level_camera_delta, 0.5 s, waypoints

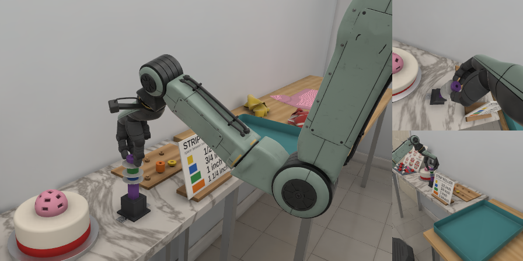R -139 382 781, 0 100 0, -49 0 87, 31, tips 18 31 148, 32 80 150, 8 80 149, -13 51 68. Base. Camera 552, 2 36 93, 100 -5 0

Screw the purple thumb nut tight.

R500486500500501500517t501492501i499510500m500510500r500497512 B500500500
